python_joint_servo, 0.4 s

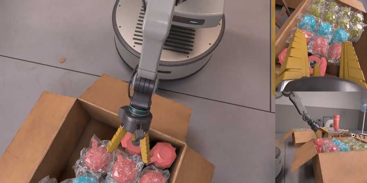R joints 3 60 92 -20 150, 702 -30 383, 73 -3 -68, 30 -88 37, 101. Torso joints 33. Camera 771 6 1114, -36 -7 -93, -22 98 1
arm.servo_j([0.047, 1.051, 1.610, -0.345, 2.619])
arm.gripper.move(0.101)
torso.move(0.033)

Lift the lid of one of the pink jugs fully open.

arm.servo_j([0.061, 1.045, 1.613, -0.341, 2.615])
